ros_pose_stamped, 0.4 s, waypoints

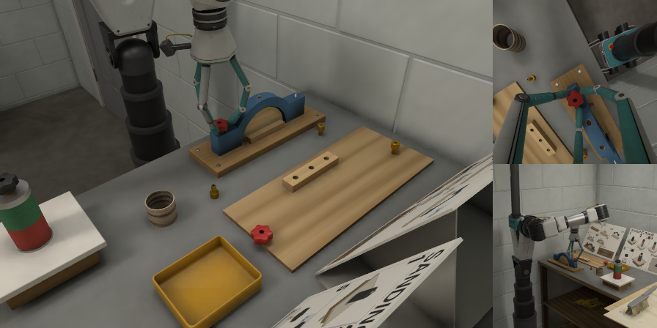R 435 36 88, 0 0 -100, -62 78 0, 36, tips 0 -23 198, 24 5 198, -16 20 198. Camera 1062 -261 517, -69 39 -62, 52 85 -4
pose: {position: {x: 0.4354, y: 0.0357, z: 0.0878}, orientation: {x: 0.330, y: -0.944, z: -0.001, w: 0.000}}
gripper: {position: 0.0359}
thumb: {thumb_x: 0.0000, thumb_y: -0.0234, thumb_z: 0.1981}
index: {index_x: 0.0238, index_y: 0.0045, index_z: 0.1980}
middle: {middle_x: -0.0157, middle_y: 0.0198, middle_z: 0.1984}

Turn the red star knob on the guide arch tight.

pose: {position: {x: 0.4768, y: 0.0255, z: 0.1194}, orientation: {x: 0.423, y: -0.904, z: 0.007, w: -0.060}}
gripper: {position: 0.0437}
thumb: {thumb_x: 0.0000, thumb_y: -0.0279, thumb_z: 0.1986}
index: {index_x: 0.0267, index_y: 0.0112, index_z: 0.1987}
middle: {middle_x: -0.0227, middle_y: 0.0188, middle_z: 0.1989}
